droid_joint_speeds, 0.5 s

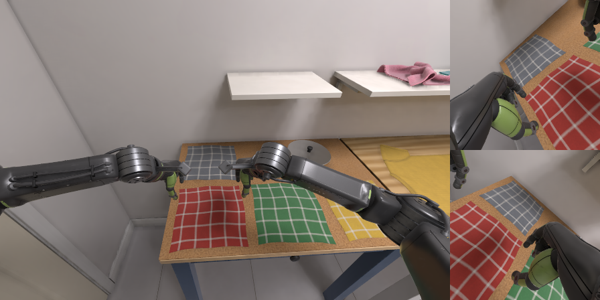R joints 63 34 -66 109 -137 81 -121, 512 -77 943, -2 8 -100, 99 17 -1, 32, tips 15 14 124, 15 79 126, 6 44 75, -10 40 66, -22 40 59. L joints 89 45 -98 112 54 -60 69, 513 124 945, -1 -8 -100, -98 18 -1, 32, tips 15 -14 124, 15 -79 125, 7 -44 75, -10 -40 66, -22 -39 59. Torso joints 427. Base. Head -3 38. Camera 110 -4 1408, 79 -4 -62, -5 -100 0

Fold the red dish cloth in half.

[-0.01, 0.00, -0.01, 0.00, -0.01, -0.01, 0.00, 0.66, 0.000, 0.000, 0.000, 0.000, 0.000, 0.000, 0.000, 0.000, 0.000, 0.000, 0.000, 0.000, 0.000, 0.000, 0.000, -0.01, 0.00, -0.01, 0.00, -0.01, 0.01, 0.01, 0.66, 0.000, 0.000, 0.000, 0.000, 0.000, 0.000, 0.000, 0.000, 0.000, 0.000, 0.000, 0.000, 0.000, 0.000, 0.000, -0.090, 0.000, 0.000, 0.000, 0.00, 0.00]
